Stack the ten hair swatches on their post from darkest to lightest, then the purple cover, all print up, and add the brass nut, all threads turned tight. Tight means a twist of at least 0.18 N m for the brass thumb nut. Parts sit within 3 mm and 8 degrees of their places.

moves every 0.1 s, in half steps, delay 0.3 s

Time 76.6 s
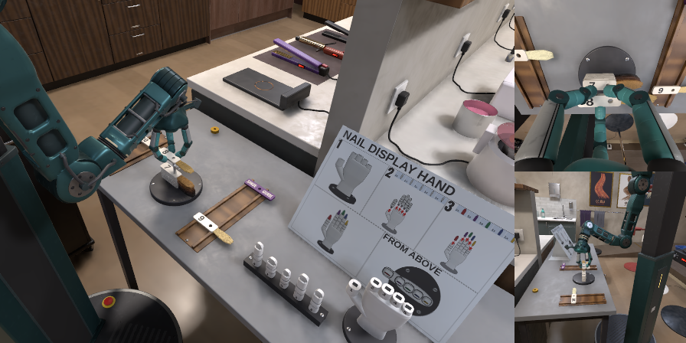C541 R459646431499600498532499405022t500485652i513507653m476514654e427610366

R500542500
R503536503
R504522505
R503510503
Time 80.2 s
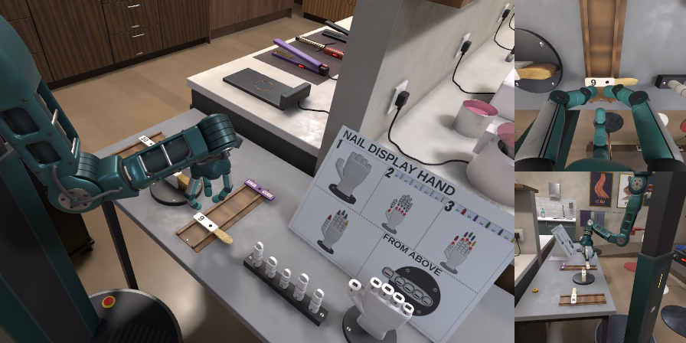C541 R488649394500600500533500406027t500486652i512507653m468519653e433609360

R498574501
R498572501
R500556500
R500534500
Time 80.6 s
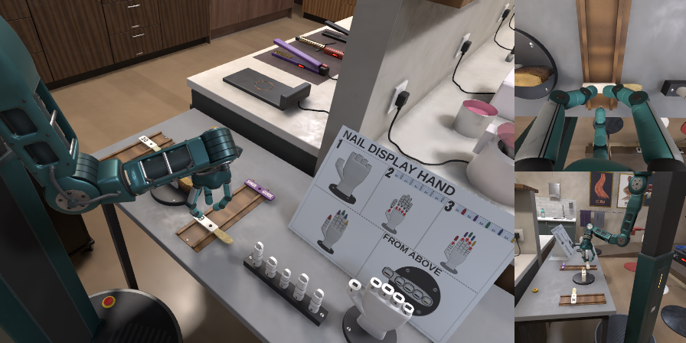C541 R488658394499600500534500406027t500486652i512507653m468519653e432609359

R500516500
hold
hold
hold
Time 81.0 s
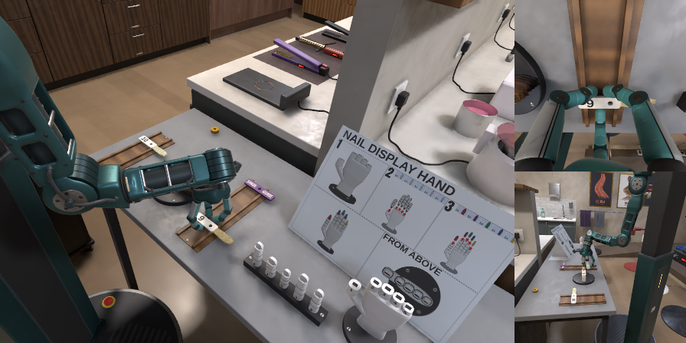C541 R488668394499600500534500406027t500486652i512507653m468519653e431610359

Rm510494500
hold
hold
Rm508495498
Rm512493496
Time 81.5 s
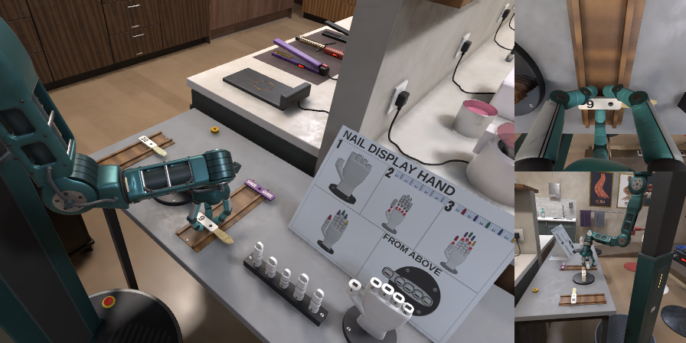C541 R488669394500600500534500406024t500486652i512507653m471517653e431610359

Rt500501500i500500499m515491494
Rt500502501m518490493
Ri499499499m518489492
Rt500504500i497499499m518489492
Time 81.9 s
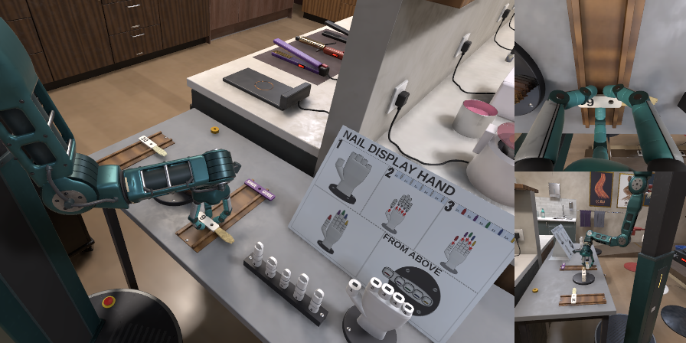C541 R488669394500600500534500406022t500485652i513507653m475515654e431610359

hold
hold
hold
R502484499
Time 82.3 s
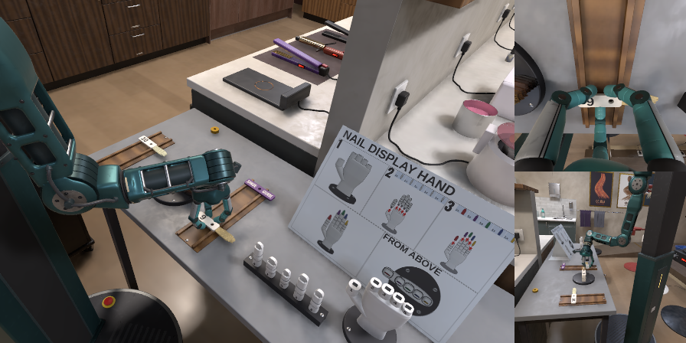C541 R488669394500600500534500406022t500485654i514508653m476514653e431610359

R500462500
R495436506
R489420512
R477418528
R464428546
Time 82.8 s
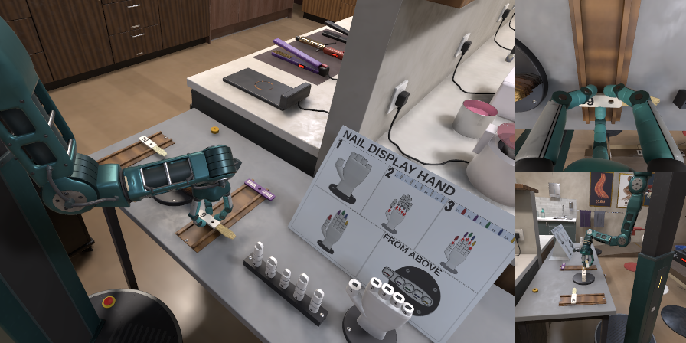C541 R488665394500600500533500406022t500485654i513508653m476514653e431610359

R451452560500502500500
R444474571
R439490576
R439500576
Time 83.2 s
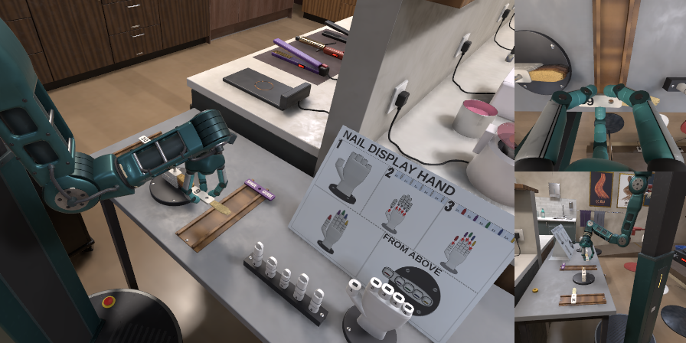C541 R483648400500600500534500406022t500485654i513508653m476514653e431610360

R439504576502502501500
R440506574
R449504561
R462504547
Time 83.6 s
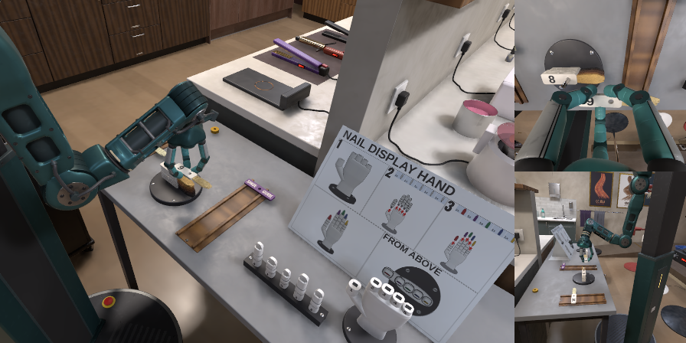C541 R470644416500600499533499406022t500485654i513508653m476514653e427610362

R481502527
hold
hold
hold
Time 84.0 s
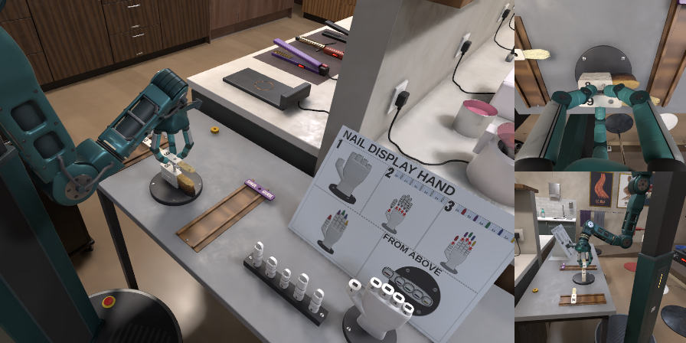C541 R459645430500600500532500405022t500485654i513508653m476514653e426610364

hold
hold
R500512500502500501500
R500526500507500502500
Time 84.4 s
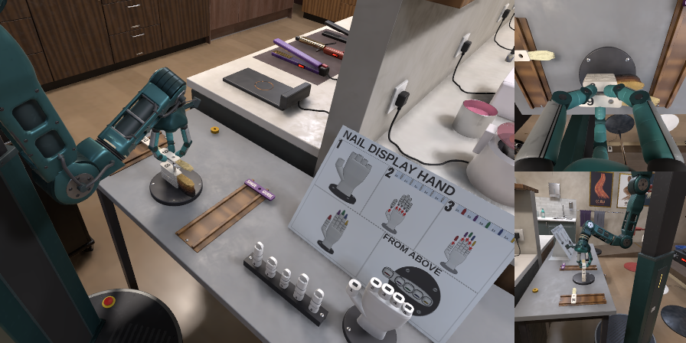C541 R459645431500600501532501405022t500485654i513508653m476514653e426610365

R499534498
R502538499
R502536501
R503528503
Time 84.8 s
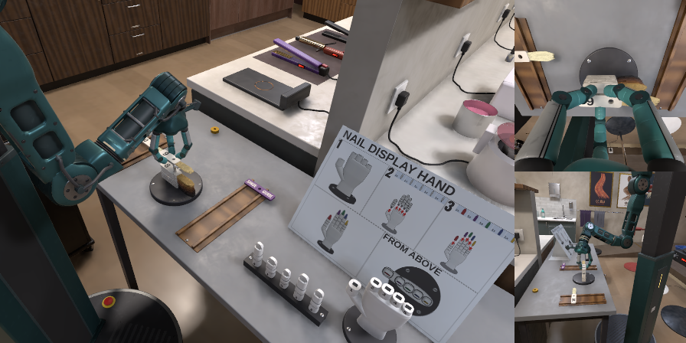C541 R458648431499600503532503405022t500485654i513508653m476514653e425610363

R503514503
R503504503
hold
hold
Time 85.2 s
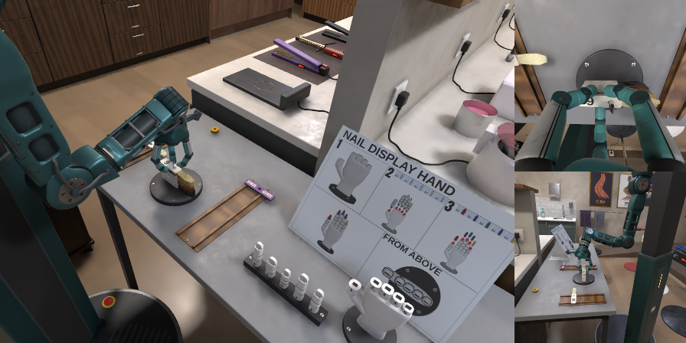C541 R459655431499600503532504405022t500485654i513508653m476514653e424610362

Rt500501497i498499500m489506500
Rt500501494m488507499
Rt500500494i497498499
Rt500500497i499499499m492505499
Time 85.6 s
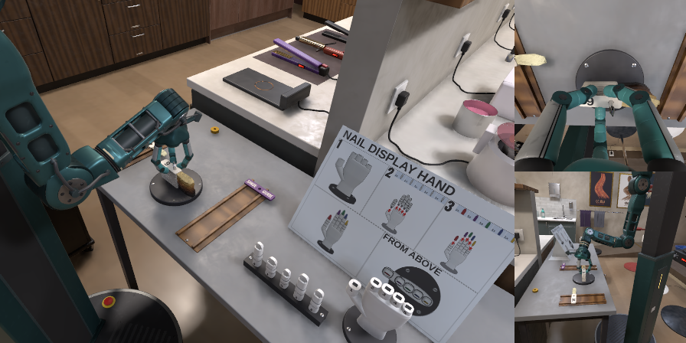C541 R459656431499600503532504405022t500486654i513508653m476514653e424610362

Rt500499502i501500500m500500499
Rt500500504m503498500
hold
Rm503498500
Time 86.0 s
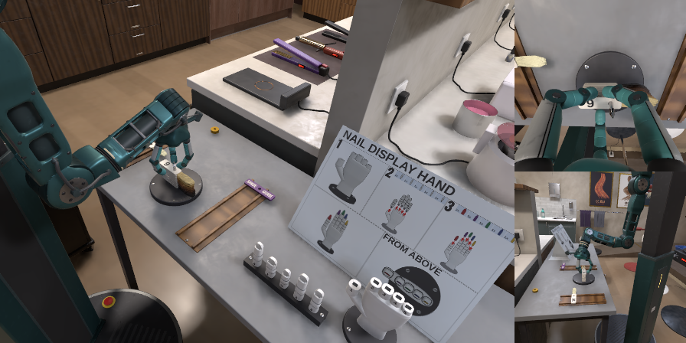C541 R459656431499600504532504405028t500486648i511506652m464521653e424610362

Rm502499500
hold
hold
R500484500
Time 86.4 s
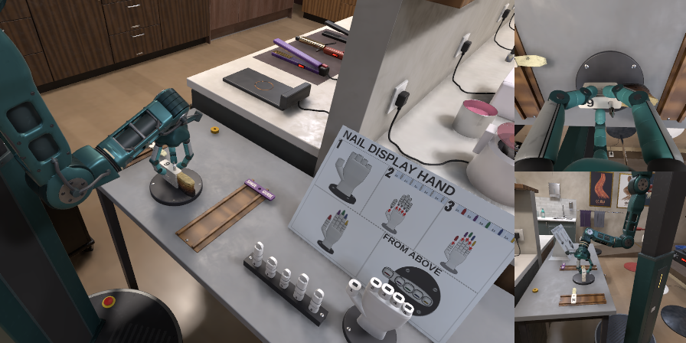C541 R459656431499600504532504405027t500486652i512507652m467519652e424610362

R495468506
R472464527
R446468551
R435480569
